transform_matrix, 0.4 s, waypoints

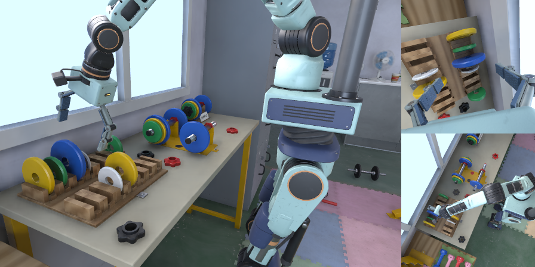R 550 341 144, 39 -3 -92, 92 -4 39, 138. Base. Camera 25 828 377, 33 -89 -31, -93 -36 5
matrix: 0.049 0.919 0.392 0.550 0.999 -0.039 -0.032 0.341 -0.014 0.393 -0.919 0.144; gripper: 0.138
base: 0.000 0.000 0.000

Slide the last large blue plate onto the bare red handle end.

matrix: 0.042 0.906 0.421 0.565 0.999 -0.036 -0.021 0.358 -0.004 0.421 -0.907 0.122
